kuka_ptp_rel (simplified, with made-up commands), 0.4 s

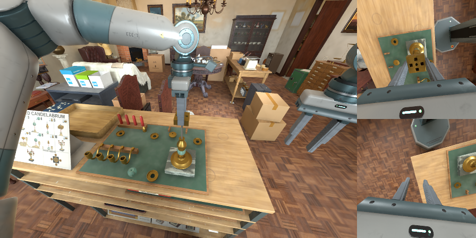R joints 140 69 -116 126 116 -98 84, 417 -378 1148, 0 0 -100, 49 87 0, 46. L joints 126 16 -104 101 -57 81 -19, 522 4 1167, 0 -1 -100, -99 11 0, 58. Torso joints 705. Base. Camera 142 1 1444, 80 3 -60, 4 -100 0

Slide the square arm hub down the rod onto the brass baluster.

L: PTP_REL {A1 -3.23, A2 -0.08, A3 -1.97, A4 3.21, A5 -4.01, A6 -3.95, A7 2.49}
L: GRIP(47.7)
